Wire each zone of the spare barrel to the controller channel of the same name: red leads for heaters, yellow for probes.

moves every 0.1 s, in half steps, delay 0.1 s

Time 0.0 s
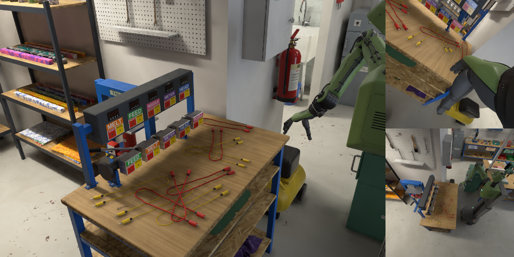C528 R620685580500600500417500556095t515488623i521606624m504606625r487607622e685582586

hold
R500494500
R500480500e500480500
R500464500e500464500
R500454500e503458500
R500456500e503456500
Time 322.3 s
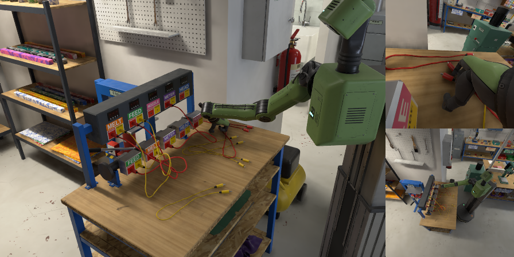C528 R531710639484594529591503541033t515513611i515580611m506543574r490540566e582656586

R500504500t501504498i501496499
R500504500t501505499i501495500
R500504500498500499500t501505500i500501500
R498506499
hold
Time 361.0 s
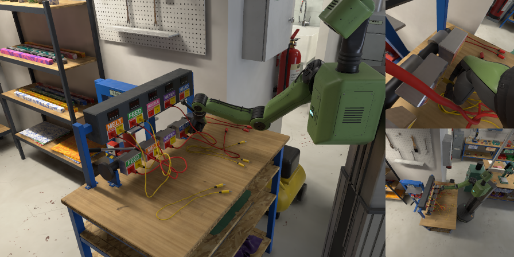C528 R495695606460591487542531585000t518536606i518557608m507545563r490543556e574659573

R485498503500500503500
R484496505
R482496506
R482496506
R486496505
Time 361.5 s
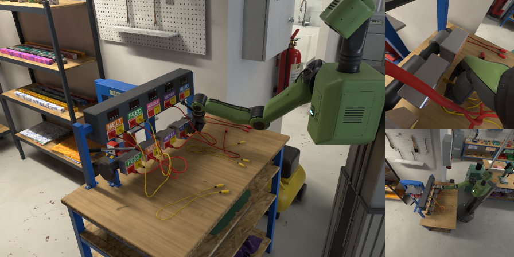C528 R494695606459590487542531585000t518536606i518557608m507545563r490543556e573658573

R488496503500498503500
hold
hold
R493498502502498501500t502512494i503486491
R500498500t500501500i500499500
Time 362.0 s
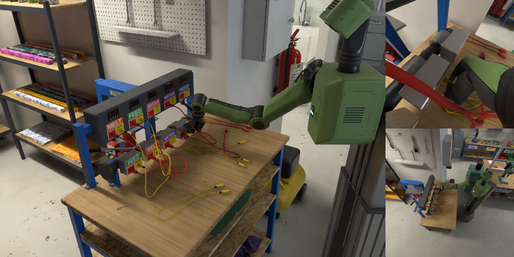C528 R493695606459590487542532585000t518537606i518557608m507545563r490543556e573658573

Rt500498500i500501500
R503496500501500498500t500497500i500502500
R513484500502500497500t500496501i500503499
R526468503505502497500t500494501i499506499m500499503r500499502
R542468518505514497500t499497500m500499506r500498506
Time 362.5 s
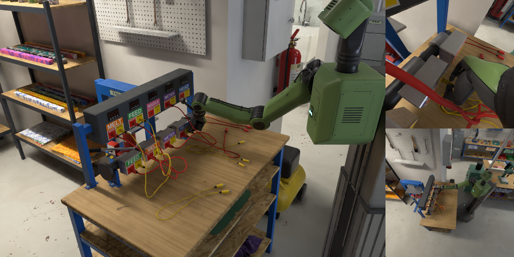C528 R495692606460591488542530586004t518533606i518560608m507545563r490543556e574659574

R556480536507526495500i500503500m500500507r500498508
R565504550506536492500m500500506r500498506
R571522555506544492500m499500505r500499504
R577530555508546493500t500499500m499500504
R581528556511546493500r500500502
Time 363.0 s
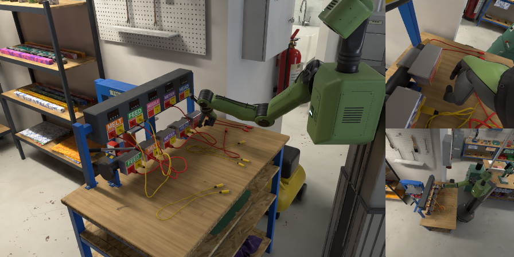C528 R511692618464593505567522571008t517530606i518565608m506544572r490540564e581658580

R585526556513546493500
R585524556515546494500
R587526555518546494500
R588526553519546495500
R589522552521544493500
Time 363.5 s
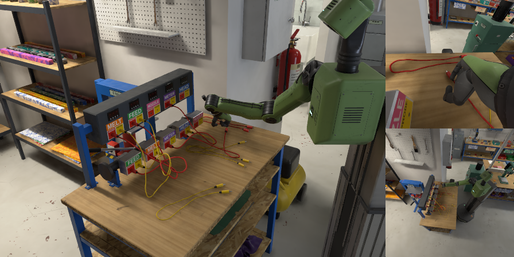C528 R531699632475593528590511543009t517530606i518565608m506544574r490540566e590658586

R589518549522542494500
R579520539519536495500
R563520526514528495500
R536514513508516496500
hold
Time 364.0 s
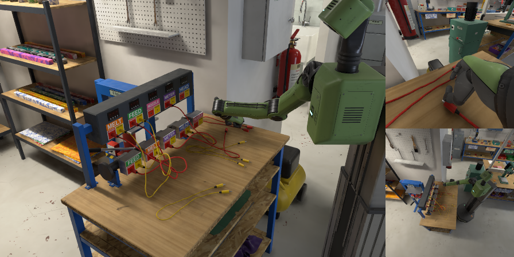C528 R554705645494586550600502509009t517530606i518565608m506544574r490540566e597657590

hold
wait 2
B500500501
B500500510
B500500525
B500500534
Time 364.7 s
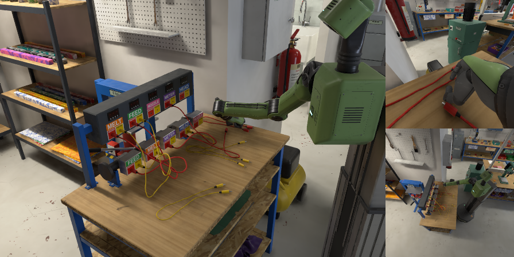C528 R553705645494586551600502509009t517530606i518565608m506544574r490540566e597657590

B500500529
hold
hold
hold
hold
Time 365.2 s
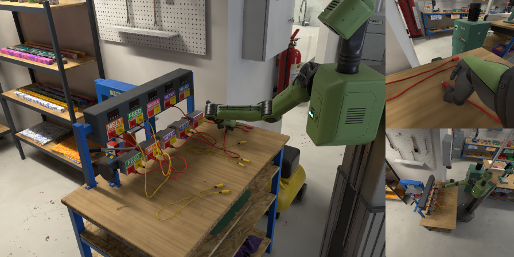C528 R541705638490586550599501516009t517530606i518565608m506544574r490540566e589657587

hold
hold
R499508502496514499500t500497500i499502499
R499516502491528498500
R497522500488532496500t500498500i499502500
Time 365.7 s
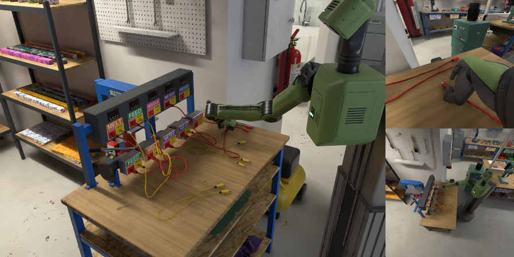C528 R542705638493587550599501512010t517529606i518565608m506544574r490540566e588657587

R496522499488530496500
R498522499491518498500
R500520500494506501500
R502514501
hold
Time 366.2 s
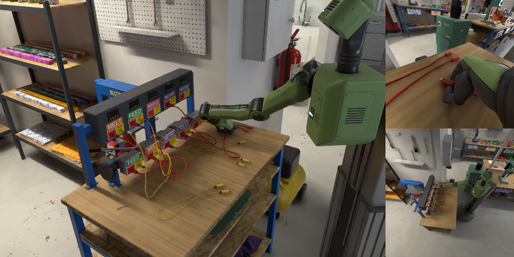C528 R542711638504591542600499492013t517527606i517567608m506544574r490540566e575653584

R498500499500500500500
hold
Rt500504500i500496500
Rt500505500i500495500
Ri501495500
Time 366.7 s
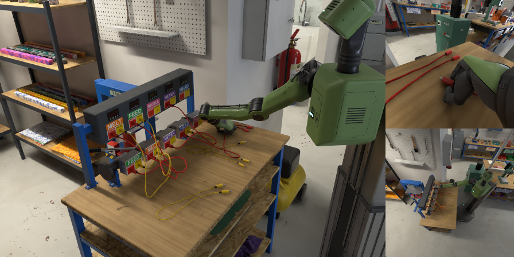C528 R542712638504591542600499492012t517528606i517567608m506544574r490540566e575653584

Ri501495500
Ri501495500
Rt500501500i500495500
Rt500501499i500497498
Rt501508496i501492495m500500498r500501498
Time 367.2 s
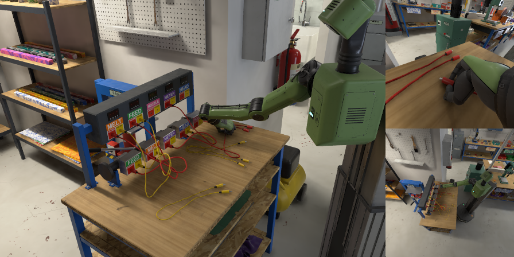C528 R542712638504591542600499492005t517532606i518560609m506544574r490540566e575653584

Rt502514493i503487491m500500497r500500497
Rt502514492i503486491
R500496500t502516493i503484492m500500497r500500497
R500484497503504500500m500500497r500500497
R498472493503510500500m501500497
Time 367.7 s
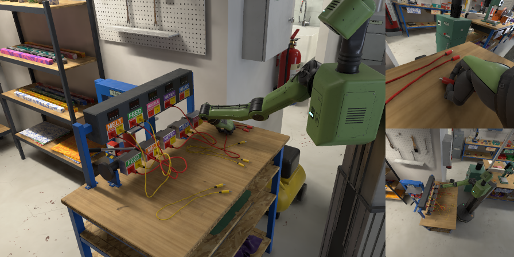C528 R542712638504591542600499492001t517534604i519559607m506544570r490540563e575653584

R498470493497524498500i504484490m500500497r500500497
R498474493491536495500
R497478490488534496500t503515492m500500497r500501497
R497480488490526497500
R501486493493514499500
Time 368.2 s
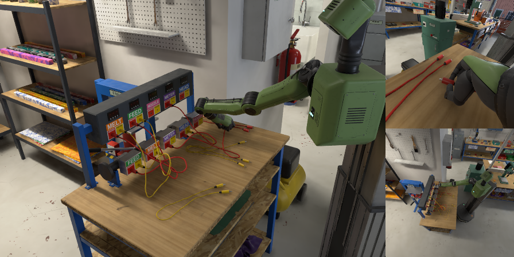C528 R542706637514592537596497473001t517534605i518558608m506544566r490540559e565644584

R502492497m500501498r500501499
R501498498
R498500499500500500500
Rr500501499
hold
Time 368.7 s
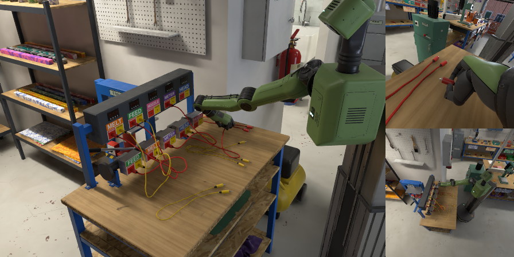C528 R542704635517593532593494465002t517534605i518558608m506545563r490542557e562640584

R498496503502498501500t503517491i504482488
R484476520504490508500t503518490i504481487
R466454540506480515500i504481486
R451432550510470520500t503519489
R444420553513462523500
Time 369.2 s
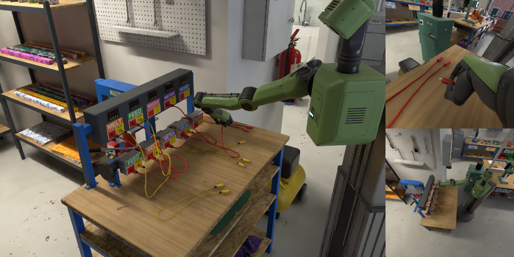C528 R538699639510593535596500472002t517534605i519558608m506545563r490543556e564640586

R440412542514454521500t503519490
R439412526514450518500
R439424500509448512500
R436436481502444507500
R436450465496444502500
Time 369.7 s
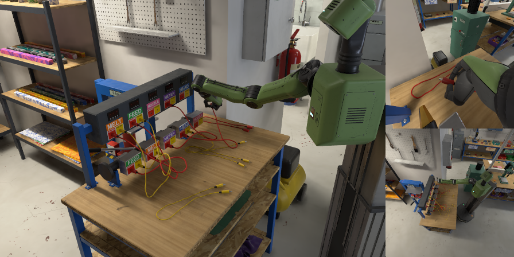C528 R521677648478588541597518513001t517534605i519558608m506545563r490543556e570640591

R436460458491444498500
R437462454491444495500
R440460453492444497500
R443458453495444496500
R445458457498446496500
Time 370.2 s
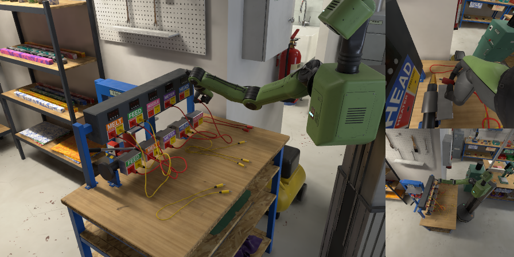C528 R506667638464590523581519555001t517535605i519558608m506545563r490543556e568641589

R446468478497460500500
R449482501495478503500
R467492507495490503500
hold
hold
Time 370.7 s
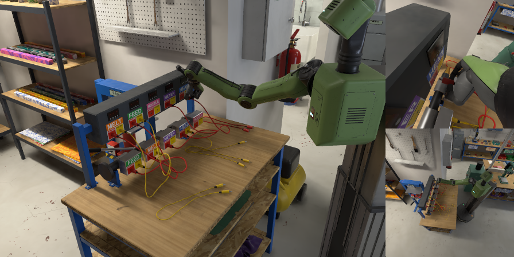C528 R491659631459591505557522579001t517535605i519558608m506545563r490543556e562638586

hold
hold
hold
R498502499
hold
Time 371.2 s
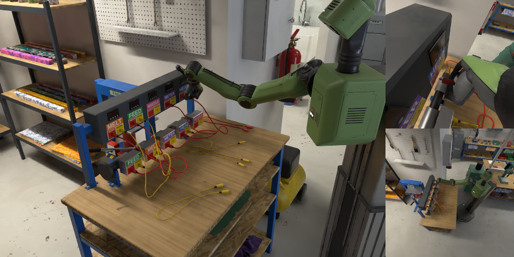C528 R491659631458591505557522579001t517535605i519558608m506545563r490543556e562638586

hold
hold
Rt505518490i504481486
hold
hold
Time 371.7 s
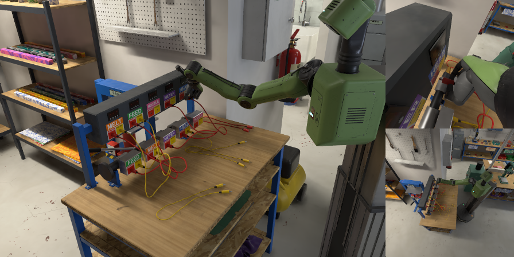C528 R491659631458591505557522579001t517535605i519558608m506545563r490543556e562638586

hold
hold
R498496503497496495500
R492494507493492492500
R489496507494492495500
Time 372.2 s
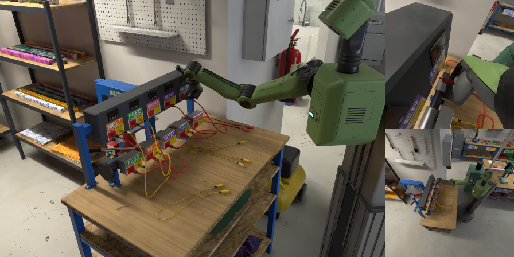C528 R491659631459591505557522579002t519534605i518558608m506545563r490543556e562637586

R491500505
R491500505499500502500
R491498505498500503500
R491498505
R491498505499500502500
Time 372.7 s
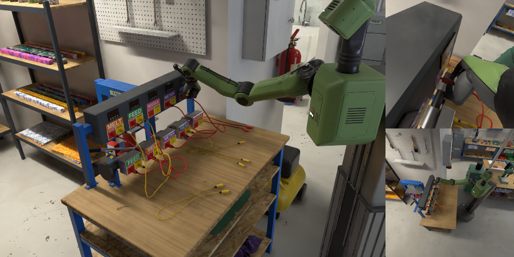C528 R489658633461592499554524581002t519534605i518558608m506545563r490543556e559634586

R492500504499500502500
hold
hold
hold
R491504505499500502500
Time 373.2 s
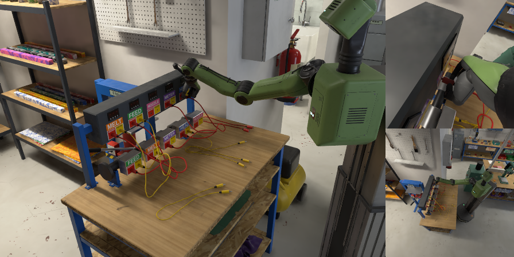C528 R488658633460592498554525580002t518534605i518558608m506545563r490543556e558633585

R487506507
R484504510498500503500
R483504512
R483504512497498500500
R483502509498498503500t503518490i504481487
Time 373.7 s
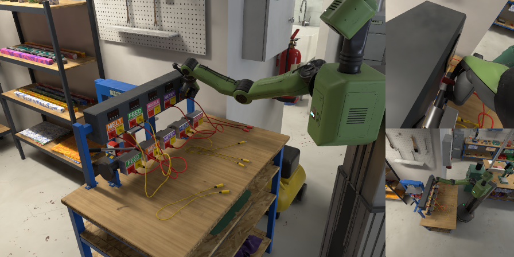C528 R487659634459591497554527579001t517535605i518558607m506545563r490543556e556631585

hold
R484504510
hold
hold
R493502505501498498500t504514493i503484491
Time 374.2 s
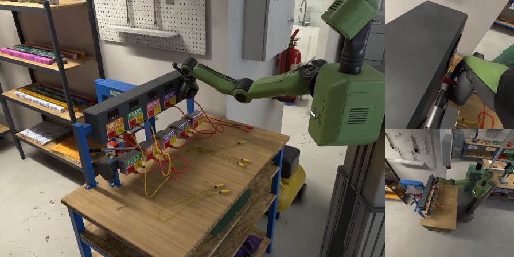C528 R486659634458591496554529579001t515535604i518559608m506545563r490543556e556630585

R500500500502498497500t501505498i501494497
R500500500t500499500i499500500
R502496501501498498500t499497501i499501500
R511482499502498497500t500496500i500502499
R524466496505498497500t500496500i500503499
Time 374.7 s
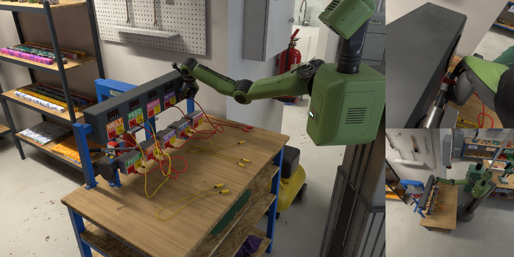C528 R487658634459591497554526580005t515533605i518562609m506545563r490543556e557631585

R538462487508500493500t501496500i500505499m500499505r500498504
R548470477513498493500t502497501i500504500m500498507r500497506
R542484472521486496500i500502500m500498508r500498508
R533498470528474497500m500500506
R529510467531466496500m500501504r500500504
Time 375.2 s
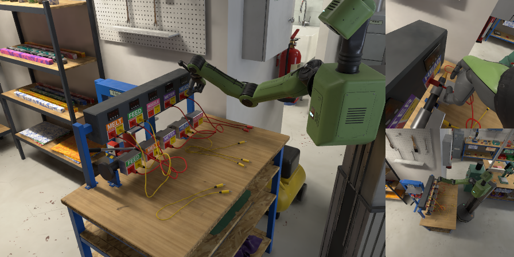C528 R496651631463593506551515584011t516528606i518566608m506543570r490540562e564637589

R527516463531462496500
R524520460529460495500
R521522460526460495500m500500501
R519524459525458494500
R519526459525456491500
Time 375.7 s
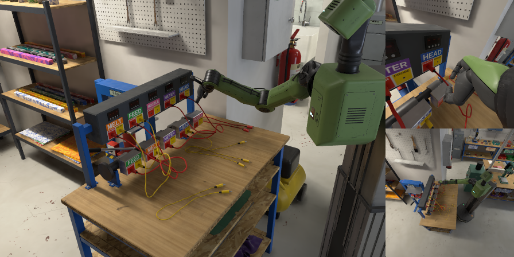C528 R504656621461590519516486598011t517528606i518566608m506544574r490540566e583647594

R519526459522456492500
R518526458522456492500
R518528458520456490500
R518528458519456489500
R518528458517456488500
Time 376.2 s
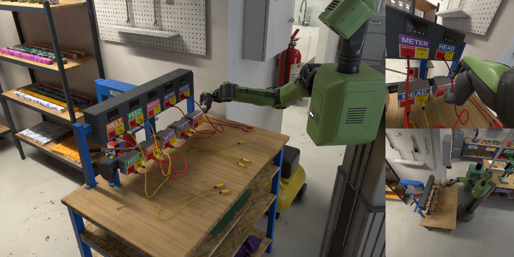C528 R509663610460589522475466591011t517528606i518566608m506544574r490540566e602647600

R517530455517456485500
R519532454517456485500
R519534454514454485500
R519536454514454485500
R520538452511454486500
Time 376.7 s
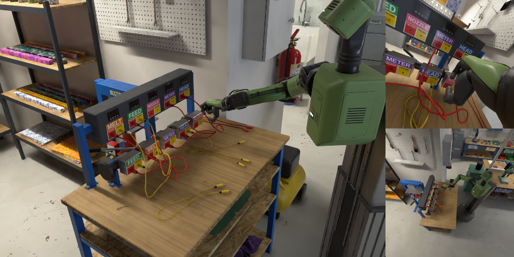C528 R514670599463591520437460567011t517528606i518566608m506544574r490540566e614638607

R521540453510454485500
R523542454507454485500
R526542454505454484500
R527542453502452484500
R529544454500452484500
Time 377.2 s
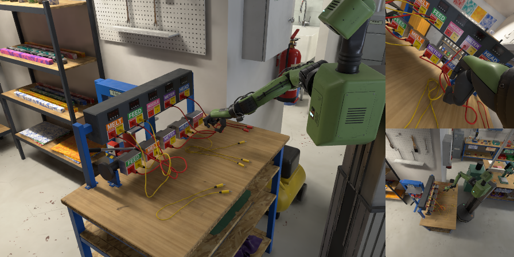C528 R520681586468594513411466531011t517528606i518566608m506544574r490540566e618626612

R530544455494454485500
R532546456487454485500
R535546459481456485500
R538544464475462486500
R541538471470470487500
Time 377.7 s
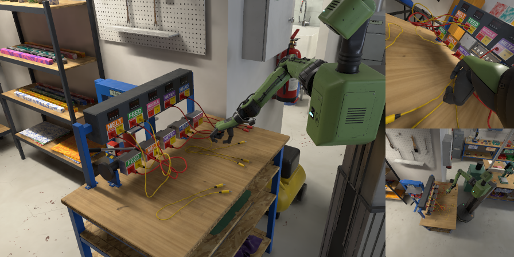C528 R529693574480598492402479494011t517528606i518566608m506544574r490540566e615613616

R543532478465476486500
R548526484461480485500
R553522491460484484500
R559518496461488482500
R572516503460488479500
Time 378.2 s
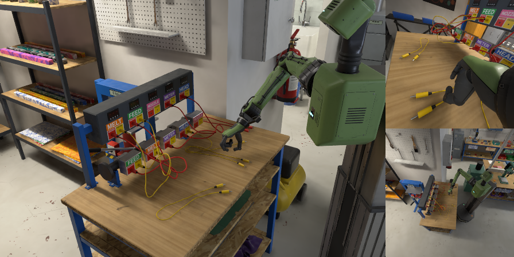C528 R541700569495592462403487481011t517528606i518566608m506544574r490540566e614610616

R582514506462488478500
R581514507470490479500
R569514506482492484500
R540508504493494489500
R514502498
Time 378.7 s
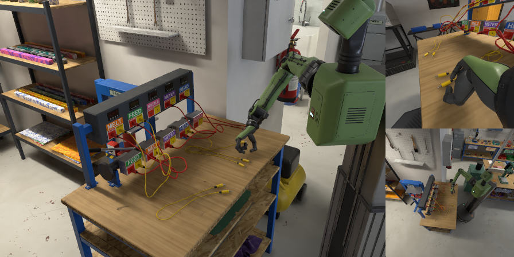C528 R563704570516576437403498474011t517528606i518566608m506544574r490540566e617610616

hold
R498500499
B500500501
B500500511
B500500528
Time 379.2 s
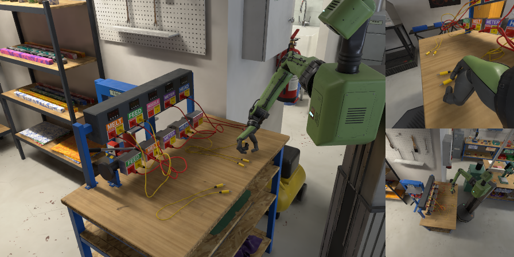C528 R563704569517576438404499473011t517528606i518566608m506544574r490540566e617609616

B500500546
B500500556
R497500498 B500500558
B500500549
B500500533
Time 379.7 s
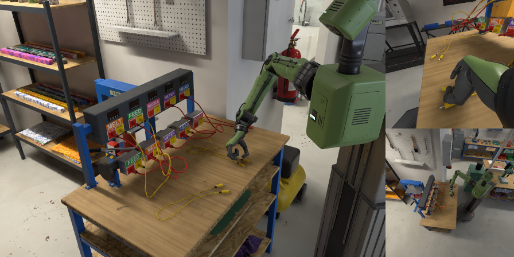C528 R551704557527576441409499458011t517528606i518566608m506544574r490540566e597609612

hold
R503500502
hold
hold
hold
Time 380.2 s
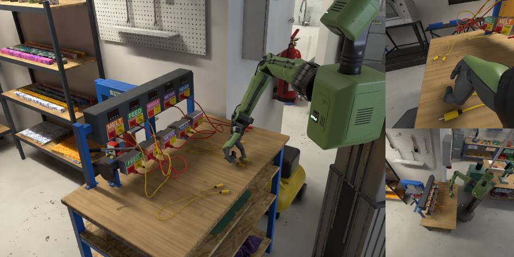C528 R548704553530576443412499453011t517528606i518566608m506544574r490540566e590609610

hold
R508506499500502500500t500498501i499502500
R518514499503504500500
R526522500506506502500
R524526498510508503500
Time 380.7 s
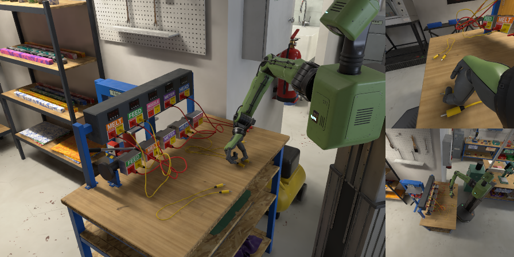C528 R550706553529577443411500455014t517527607i517568608m506544574r490540566e592610610

R516526500510510503500
R506522502512510504500
R493514499513506505500
R481506495513502505500
R474502495515502507500
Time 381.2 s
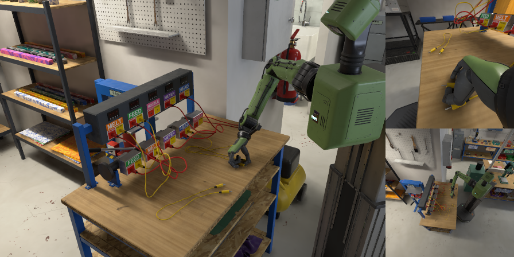C528 R552711553522584450408501461014t517526607i517568608m506543572r490540566e597613610

R469500494517502508500t500499499m500500502
R474498495517502508500r500500501
R479498494515504507500
R488498496
Rt500501501
